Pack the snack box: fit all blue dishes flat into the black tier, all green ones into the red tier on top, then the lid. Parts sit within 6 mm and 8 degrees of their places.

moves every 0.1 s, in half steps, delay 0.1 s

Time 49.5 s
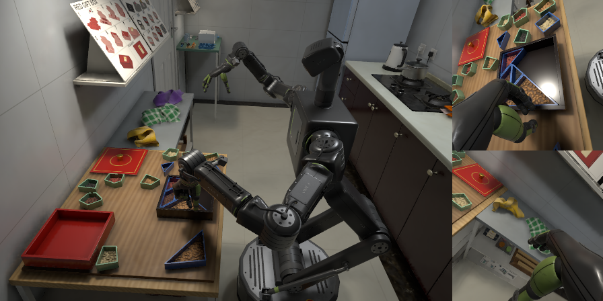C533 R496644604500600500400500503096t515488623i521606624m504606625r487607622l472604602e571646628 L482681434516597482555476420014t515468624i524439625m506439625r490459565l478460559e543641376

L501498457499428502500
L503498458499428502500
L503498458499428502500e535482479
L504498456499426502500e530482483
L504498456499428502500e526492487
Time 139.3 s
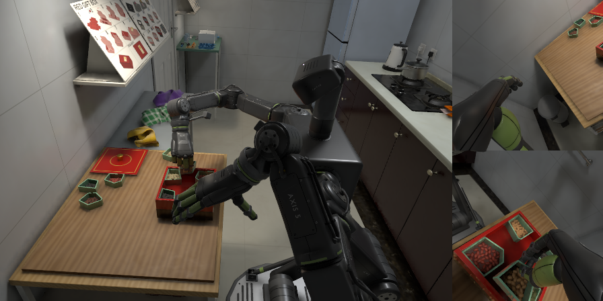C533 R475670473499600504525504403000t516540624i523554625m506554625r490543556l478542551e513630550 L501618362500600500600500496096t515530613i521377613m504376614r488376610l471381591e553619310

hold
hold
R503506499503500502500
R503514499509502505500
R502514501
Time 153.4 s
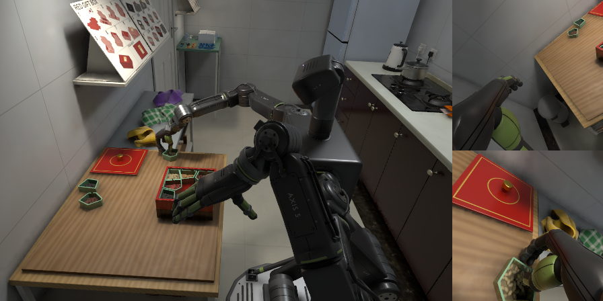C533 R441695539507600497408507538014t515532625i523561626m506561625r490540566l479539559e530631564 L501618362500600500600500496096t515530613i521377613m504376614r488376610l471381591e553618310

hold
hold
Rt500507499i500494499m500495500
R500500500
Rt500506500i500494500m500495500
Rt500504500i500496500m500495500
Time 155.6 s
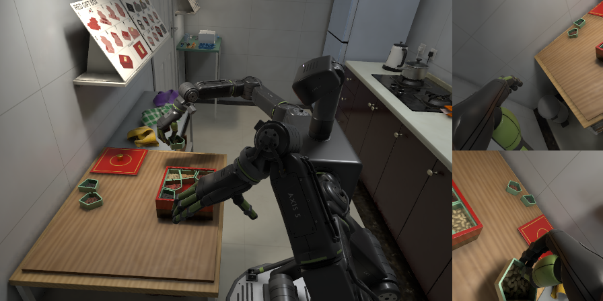C533 R452669515506600504414507450000t515540624i523553625m506553625r491541557l479541551e533625565 L501618362500600500600500496096t515530613i521377613m504376614r488376610l471381591e552619310

R532500428500426500500
R532500428499426497500e463500476
R531498430499424497500r500502499
R530500432500426500500
R530500432500426500500
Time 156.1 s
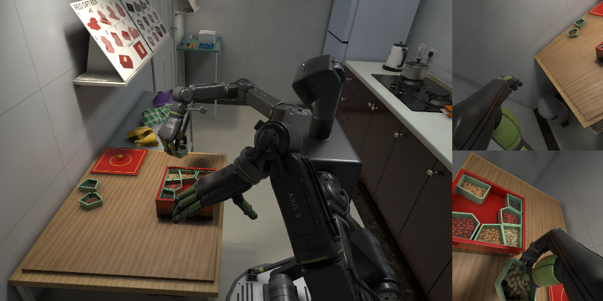C533 R460669495502600507468507405000t515540624i523553625m506553625r490542556l478542551e523627559 L501618362500600500600500496096t515530613i521377613m504376614r488376610l471381591e553618310

R532498431500424500500
R531498433500426500500e448504450
R532498431500426500500e446498442
R531498430500426500500e447496435
R530498432501426498500
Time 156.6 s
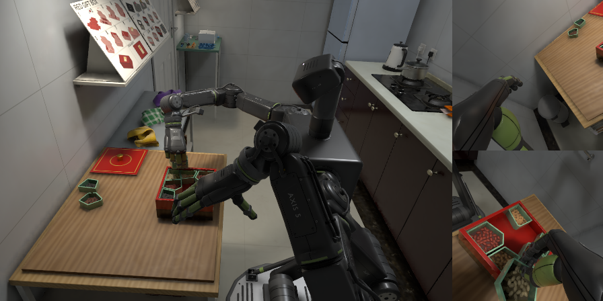C533 R468669476497600506538507408000t515540624i523553625m506553625r490543556l478542550e508628544 L501618362500600500600500496096t515530613i521377613m504376614r488376610l471381591e553619310

R531498433501426498500
R531498433500426500500
R532500435500426500500
R531502437500430500500e469496418
R525504448500442500500e475496426
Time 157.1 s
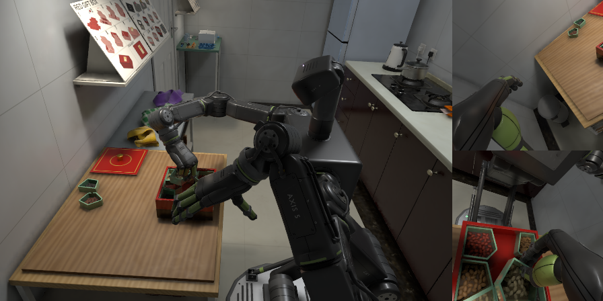C533 R476669457494600503589507456000t515540624i523553625m506553625r490543556l478542550e496628521 L501618362500600500600500496096t515530613i521377613m504376614r488376610l471381591e553618310

R519504463500456500500e484498443
R511504481500476500500
hold
hold
hold
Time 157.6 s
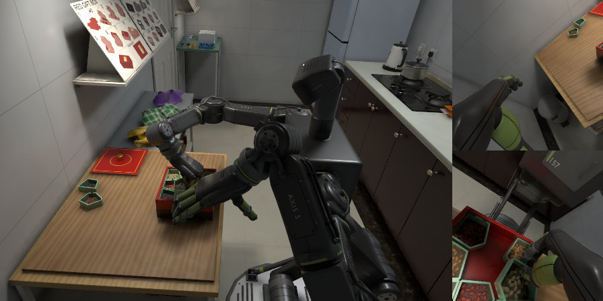C533 R479671450493600501598507481000t515540624i523553625m506553625r490543556l478542550e494628513 L501618362500600500600500496096t515530613i521377613m504376614r488376610l471381591e553618310

hold
hold
R506504501500504504500
R509512500501506507500
R506514501501504505500
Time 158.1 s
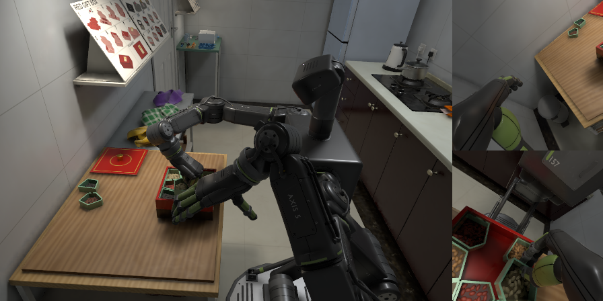C533 R480672450491600502597509479000t515540624i523553625m506553625r490543556l478542550e495628515 L501618362500600500600500496096t515530613i521377613m504376614r488376610l471381591e553618310

R504510500
R503508499
R501506498
R502506501
R502508501
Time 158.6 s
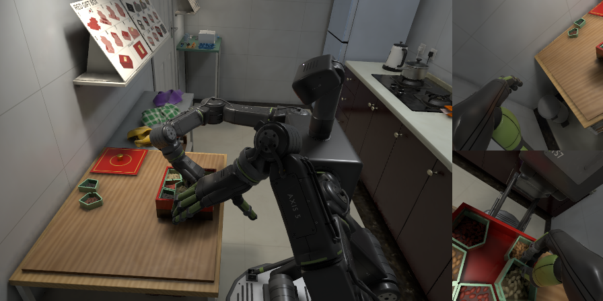C533 R480675449490599502597510478000t515540624i523553625m506553625r490543556l478542550e495630515 L501618362500600500600500496096t515530613i521377613m504376614r488376610l471381591e553618310

R502510501
R503508502
R503508502
R501508503
R501508503
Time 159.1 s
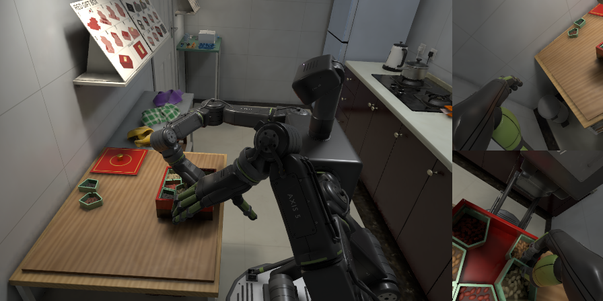C533 R480678449490599502597510478000t515540624i523553625m506553625r490543556l478542550e495632515 L501618362500600500600500496096t515530613i521377613m504376614r488376610l471381591e553618310

R502508501
hold
R501508503
hold
hold
Rt501508498i500497499m500497499
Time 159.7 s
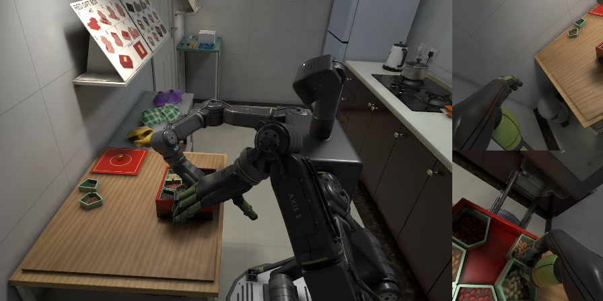C533 R480678449490599502597510478000t515539624i523552625m506553625r490543556l478542550e495632515 L502618362500600500600500496096t515530613i521377613m504376614r488376610l471381591e553618310

R501506503t500501500i500500501m500500501
Rt500498500i500502500m500502500
R501502503t500497499i500505500m500505500
R501492503t500496499i501511501m500508500r500499502l500499501
R501474503t501496499i501511500m500508500r500496503l501498505
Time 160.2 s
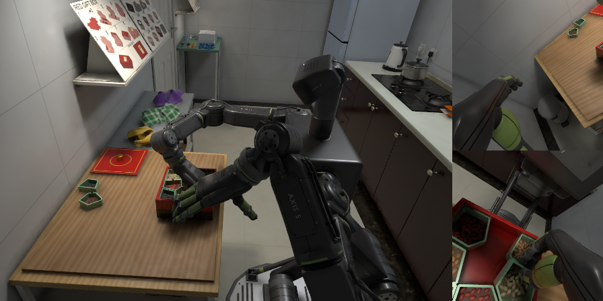C533 R480678449490599502597510478008t515534625i523556625m506557625r490543556l478542551e495632515 L501618362500600500600500496096t515530613i521377613m504376614r488376610l471381591e553618310

R502456501500500500500i500506500m500505500r500499505l500499504e499474495
R503448499t500499500i500501500m500501501r500499504l501498504e500466496
R503454502r500500506l500499504
R502468504t500501500m500499500r500499505l501499504
R501482503i500499500r500500504
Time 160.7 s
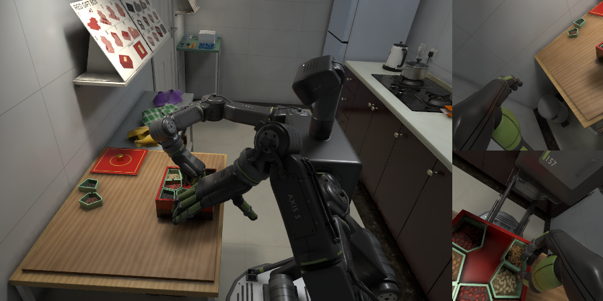C533 R480667449490599502597510478015t515532624i524562625m506561626r490540564l479539558e495625514 L502618362500600500600500496096t515530613i521377613m504376614r488376610l471381591e552618310

hold
Rr500500501l500500501
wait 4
R502500504
hold
hold
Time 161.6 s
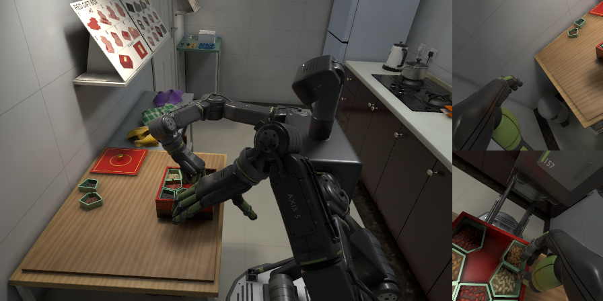C533 R480666450490599502597510478013t515532624i524561625m506561625r490540566l479539559e495625514 L501618362500600500600500496096t515530613i521377613m504376614r488376610l471381591e553618310

hold
B500499502
B498497507
B496495515
B494491524
B492488532
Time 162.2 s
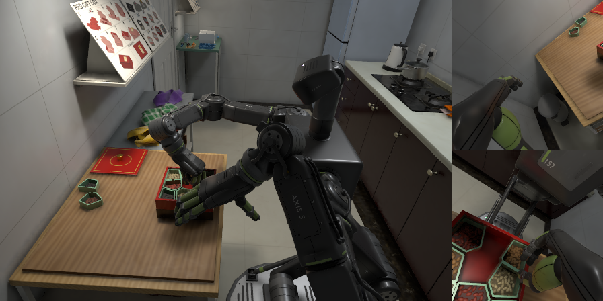C533 R481667448490599502598510481013t515532624i524561625m506561625r490540566l479539559e493625513 L505618361500600500600500499096t515530613i521377613m504376614r488376610l471381591e560618311

B490485539
B488483546
B487480553
B486478558
B484475565
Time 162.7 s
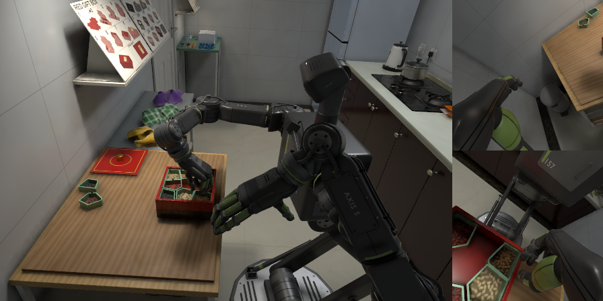C533 R488666440490599500599510499013t515532624i524561625m506561625r490540566l479539559e488625506 L526618358500600500599500517096t515530613i521377613m504376614r488376610l471381591e591618320

B484474568
B483472572
B482470576
B481469579
B481469581
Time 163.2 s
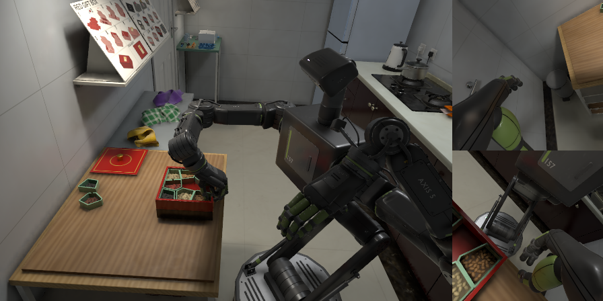C533 R500666431490599498596510526013t515532624i524561625m506561625r490540566l479539559e483625494 L560618363500600500590500543096t515530613i521377613m504376614r488376610l471381591e633618344

B481469581
B481469581
B481469581
B482469579
B482470577
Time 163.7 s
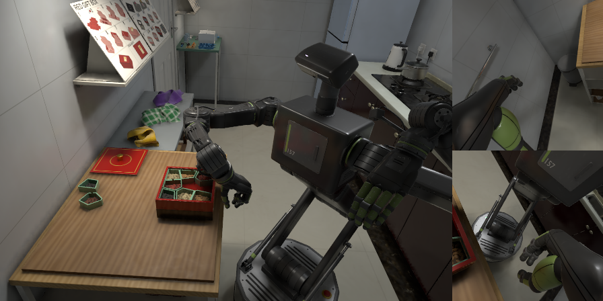C533 R518666424491599495583510554013t515532624i524561625m506561625r490540566l479539559e481625479 L595618378500600500573500569096t515530613i521377613m504376614r488376610l471381591e670618383

B482471574
B483473570
B485475565
B486477560
B487480553
